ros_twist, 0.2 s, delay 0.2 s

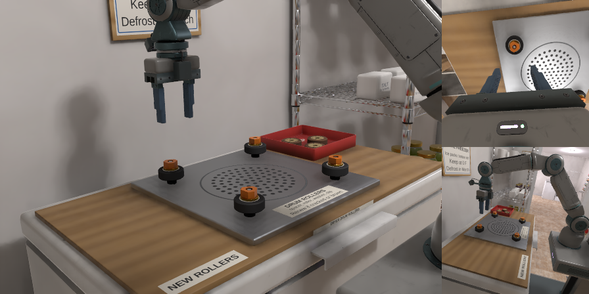R 638 131 188, 1 0 -100, 0 -100 0, 60. Camera -137 674 381, 73 -63 -27, -66 -75 -4

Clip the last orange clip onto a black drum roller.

twist: {linear: {x: -0.022, y: -0.001, z: 0.012}, angular: {x: 0.00, y: 0.00, z: 0.00}}
gripper: {position: 0.060}
